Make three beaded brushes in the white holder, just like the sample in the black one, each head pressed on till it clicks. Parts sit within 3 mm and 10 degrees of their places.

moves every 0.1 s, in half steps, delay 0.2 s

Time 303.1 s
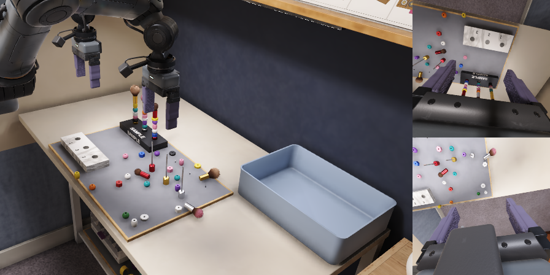C529 R478618481500600500563500422094e436532420 L414625549500600500437500578094e363530600

hold
R500496500 L500496500
R500486500e500488500 L500488500e500488500
R500474500e500474500 L500474500e502474501
R502464501e500462500 L500462500e500462500
R500456500e497458501 L500454500e498458499
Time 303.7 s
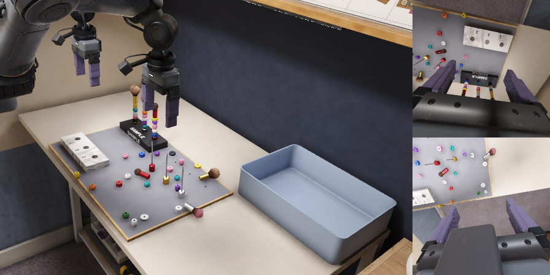C529 R478616481500600500563500422094e436531420 L414623549500600500437500578094e362529600

R500452500e497456501 L500452500e496456498
R500452500e497458501 L500454500e498456499
R500456500e500458500 L502458501e500458500
R500460500e500458500 L500460500e502460501
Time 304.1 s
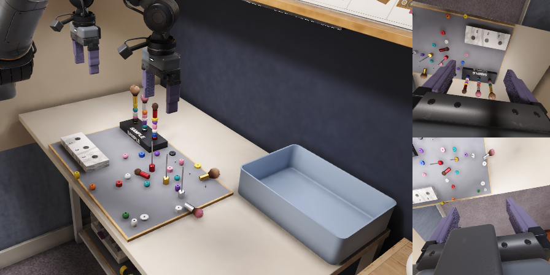C529 R478606481500600500563500422094e436522420 L414612549500600500437500578094e362520600

R500460500e500460500 L500460500e500460500
R500460500e500460500 L500460500e500460500
R500460500e500460500 L500460500e500460500
R500462500e500460500 L500460500e500460500
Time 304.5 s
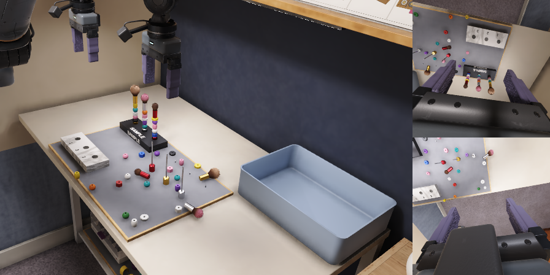C529 R478597481500600500563500422094e435512420 L414603549500600500437500578094e362511600

R500462500e502462501 L500462500e500462500
R500462500e500462500 L500462500e500462500
R500462500e500462500 L500464500e500462500
R500464500e500462500 L500464500e502462501
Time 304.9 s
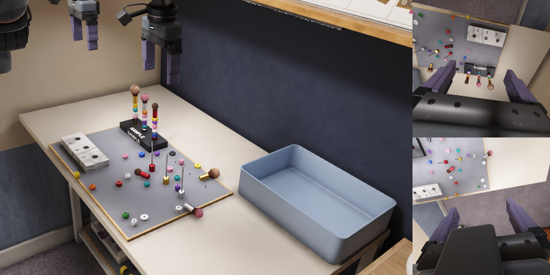C529 R478587481500600500563500422094e435501420 L414593549500600500437500578094e362500600

R500464500e503462499 L500464500e502462501
R500470500e505464498 L500470500e506464501
R500482500e505474498 L500482500e506476501
hold
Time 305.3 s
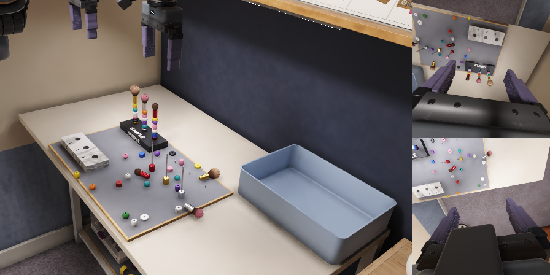C529 R478580481500600500563500422094e436495420 L414586549500600500437500578094e362494600

hold
hold
hold
hold
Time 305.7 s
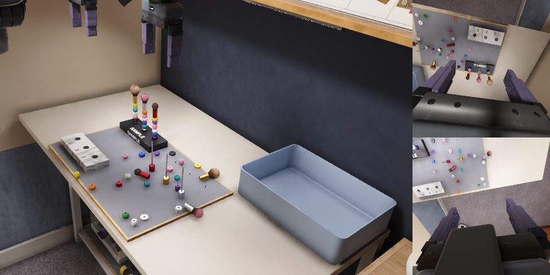C529 R478579481500600500563500422094e436492420 L414585549500600500437500578094e363491601

B500499500
B500494500
B499485500
B499476500
B499467500
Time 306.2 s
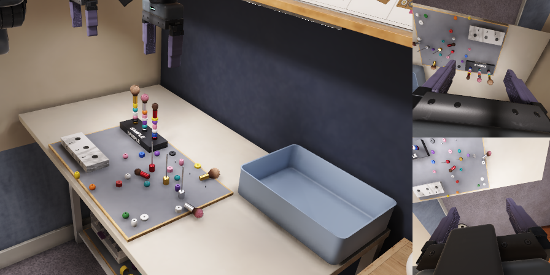C529 R479578480500600500563500422094e437492419 L415585548500600500437500578094e363491600

B499459500
B498451500
B498445501
B498440501
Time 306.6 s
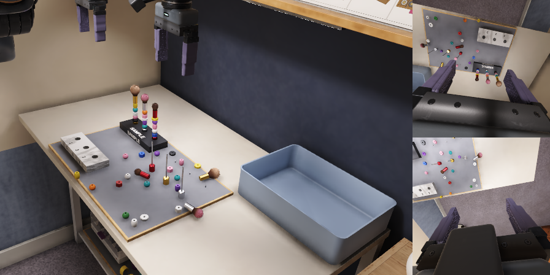C529 R488578467500600500563500422094e445492408 L424585536500600500437500578094e372491589

B498437500
B498434500
B498433501
B498433501
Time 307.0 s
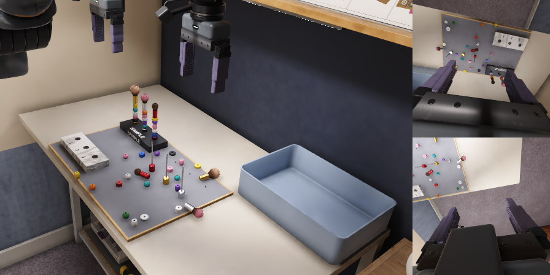C529 R504578446500600500563500422094e461492387 L441585514500600500437500578094e387491568

B497434500
B497436500
B498440500
B499445500
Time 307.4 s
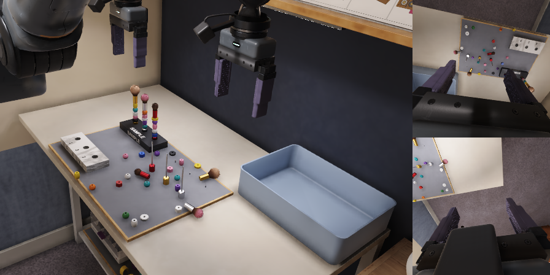C529 R522578422500600500563500422094e479492363 L459585490500600500437500578094e405491544

B499451500
B498458501
B498465501
B499474500
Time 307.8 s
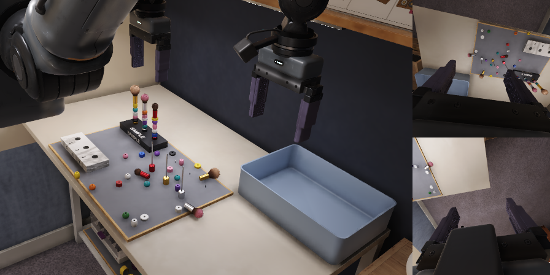C529 R538578401500600500563500422094e497492340 L474585470500600500437500578094e423491521

B500483500
B500492500
hold
hold
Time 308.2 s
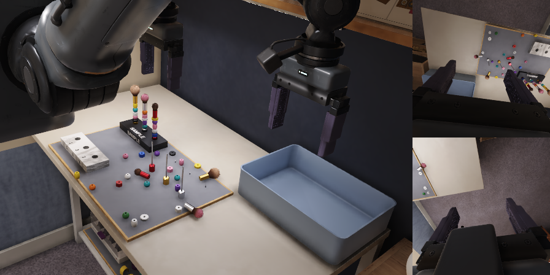C529 R543578395500600500563500423094e502492333 L479585463500600500437500578094e428491514

hold
hold
L499508506500494500460
L500518513500486500460
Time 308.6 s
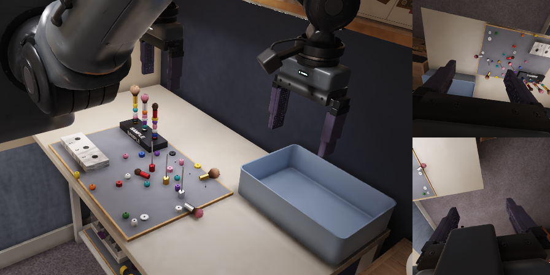C529 R543578395500600500563500422094e502492333 L479585463500600500437500578094e428491514

L502530522500476500460
L501538528500468500500
L499542531500464500500
L501544532500464500460
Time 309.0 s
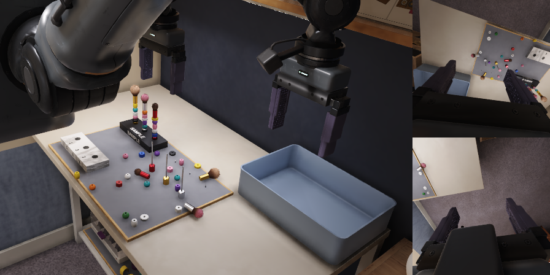C529 R543578395500600500563500422094e502492333 L479591468500600500425500566084e429494518

L501544532500464500460
L500544534500462500471
L500544534500464500500
L501544532501464498500
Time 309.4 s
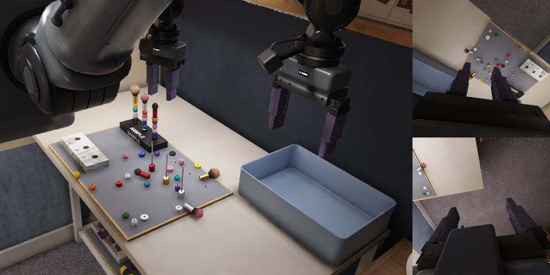C529 R543578395500600500563500422094e502492333 L479601475499600500409499542027e430501524

L501544532501464498500
L501542532500464500500
L501542532500464500500
L501544532500464500500
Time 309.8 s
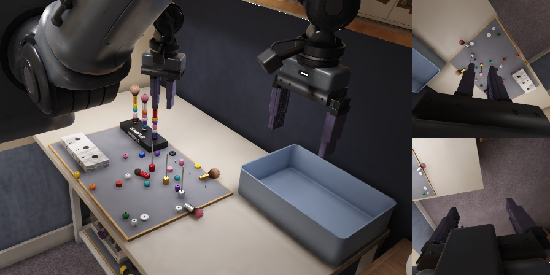C529 R543578395500600500563500422094e502492333 L479611482500600500401500515027e431509529

L501544532500464500500
L501544532500464500500e500526516
L500544534500464500500
L501542532501464498500
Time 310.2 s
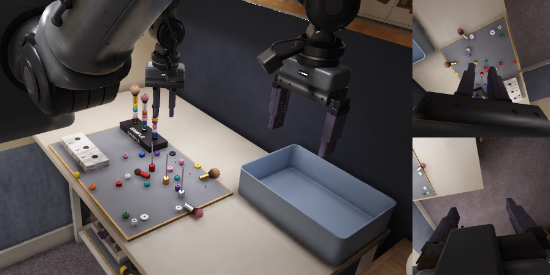C529 R543578395500600500563500422094e502492333 L480619488500600500400500490027e431514533

L501544532500464500500
L501544532500464500500
L501542532500464500500
L501542532500464500500
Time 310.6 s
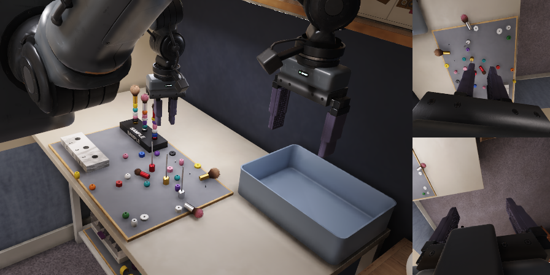C529 R543578395500600500563500422094e502492333 L480630497500600500409499460027e431523538

L500544534500464500500
L501544532501464498500
L501544532501464498500
L501544532500462500500
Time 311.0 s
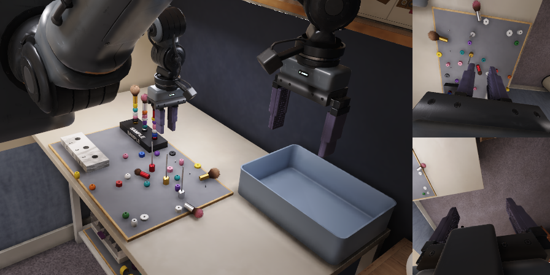C529 R543578395500600500563500422094e502492333 L480639503500600499421499439027e430529541

L499544531500464500500
L501544532500464500500
L501546532500464500500
L501548532502466501500
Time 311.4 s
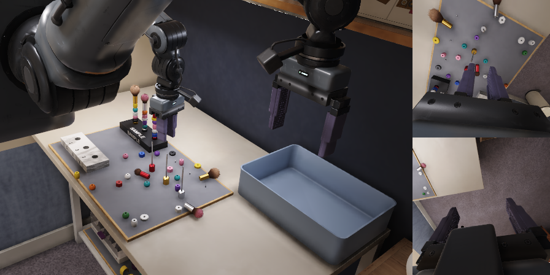C529 R543578395500600500563500422094e502492333 L480649510500600499441500419027e428537543

L498550524502474501500
L499548515501482498500
L501532507
L502512501500498500500
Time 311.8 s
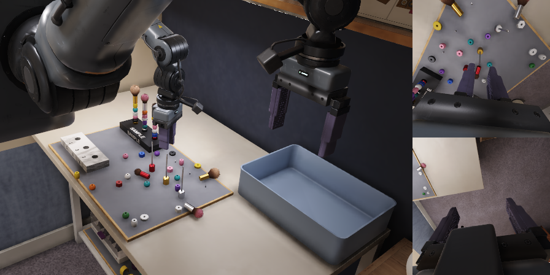C529 R543578395500600500563500422094e502492333 L480659516499600500462500408027e428545545

hold
hold
hold
hold
L500514500
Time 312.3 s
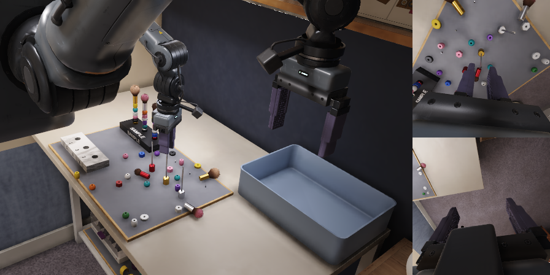C529 R543578395500600500563500422094e502492333 L480662517500600500464500407027e428548545

L502530501
L500542500e498538499
L500542500e496542500
L500530500e502526496
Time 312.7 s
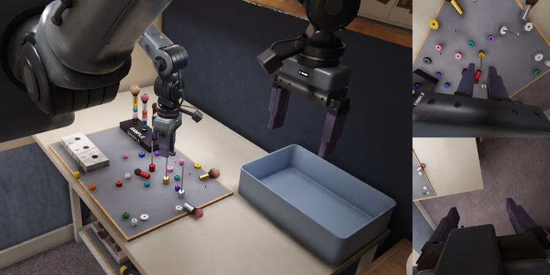C529 R543578395500600500563500422094e502492333 L481668517500600500464500407027e429553544

L502514501501500498500
L500504500
hold
hold
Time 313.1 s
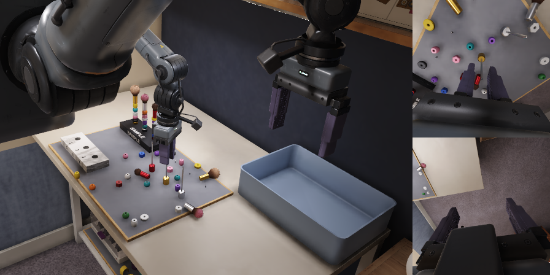C529 R543578395500600500563500422094e502492333 L480672517500600500464500407027e429557544

L500500500500500500473
hold
hold
hold
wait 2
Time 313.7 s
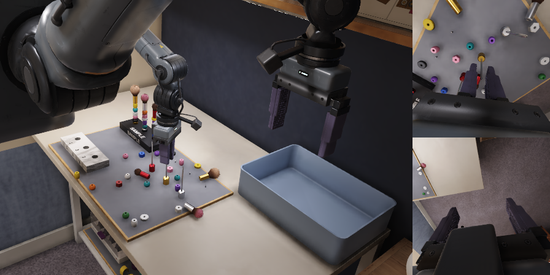C529 R543578395500600500563500422094e502492333 L480672517500600500464500407005e429557544

hold
hold
L496486503
L486472508
L463466523
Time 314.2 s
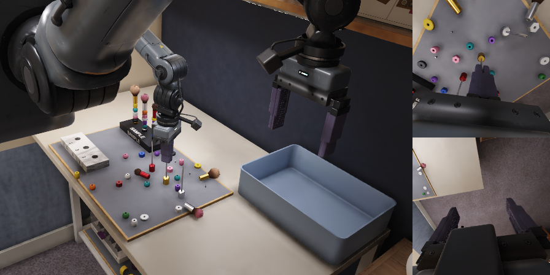C529 R543578395500600500563500422094e502492333 L480672517500600500464500407002e428556544

L437468536
L420472547e415482543
L413478551e399492543
L411480550e398494533
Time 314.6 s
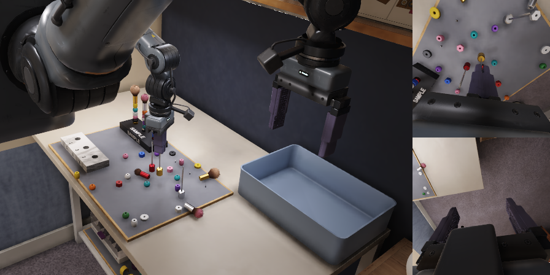C529 R543578395500600500563500422094e502492333 L472666521501600500464500407002e420552549

L411480551e396490528
L414480553e388496521
L411488551e387502511
L409490551e392498503
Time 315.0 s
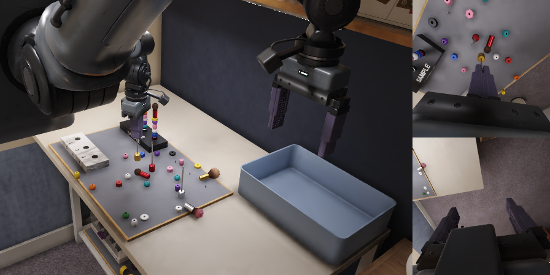C529 R543578395500600500563500422094e502492333 L453660533501600500464500407002e397549557

L412490552e389502494
L411494551e390512485
L410496553
L411498551
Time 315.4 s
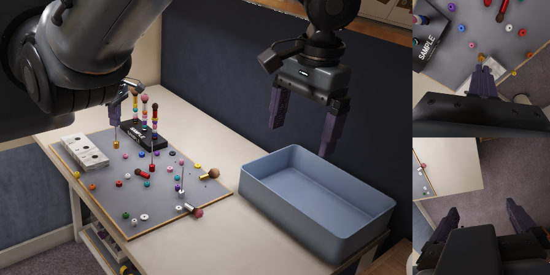C529 R543578395500600500563500422094e502492333 L433658545501600500464500407002e372550559

L411500551
L411502551
L413502551499498502500
L429508543
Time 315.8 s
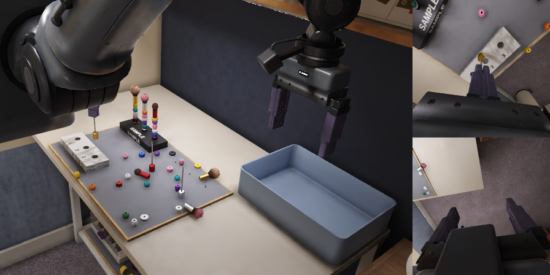C529 R543578395500600500563500422094e502492333 L413657556501600500464500407002e349551553

L448516533500500500500
L473514517
hold
L502502501
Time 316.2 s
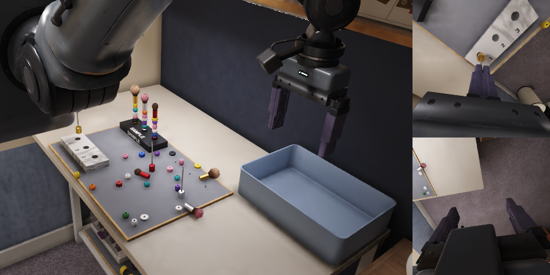C529 R543578395500600500563500422094e502492333 L397660566500600499464499407002e336553546

hold
L500500500
hold
L500502500
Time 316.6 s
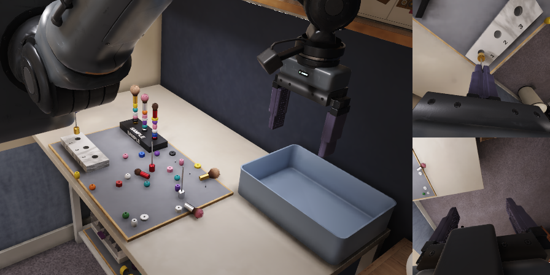C529 R543578395500600500563500422094e502492333 L396660566500600500464500407002e337553547

L503516499
L503530499
L501530498
L498526499
L500522500
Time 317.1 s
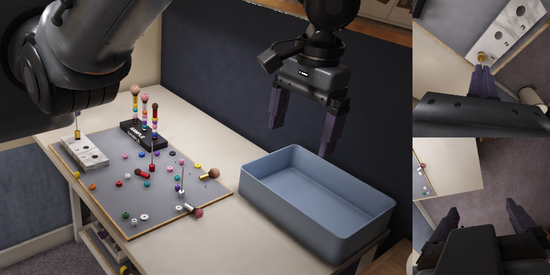C529 R543578395500600500563500422094e502492333 L397665566500600499464499407002e339553548

L500518500500500500524
L500510500
hold
hold
